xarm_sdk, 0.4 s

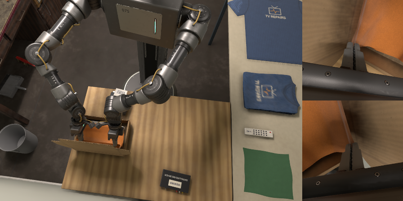R 682 -184 120, 55 10 -83, 82 14 56, 2. L 648 5 121, 55 9 -83, -82 -14 -56, 2. Base. Camera 816 256 1295, -37 -11 -92, -29 96 1
right.set_servo_cartesian([681.8, -184.2, 120.3, 146.1, -0.3, 99.7])
right.set_gripper_position(16)
left.set_servo_cartesian([647.7, 5.0, 121.0, -146.0, 0.0, -80.4])
left.set_gripper_position(17)
base.move(0.0, 0.0, 0.0)

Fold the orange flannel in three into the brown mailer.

right.set_servo_cartesian([643.9, -191.2, 91.8, 154.5, -0.2, 99.9])
right.set_gripper_position(1)
left.set_servo_cartesian([611.0, -0.3, 92.1, -154.6, 0.1, -80.4])
left.set_gripper_position(13)
base.move(-0.1, 0.0, 0.0)
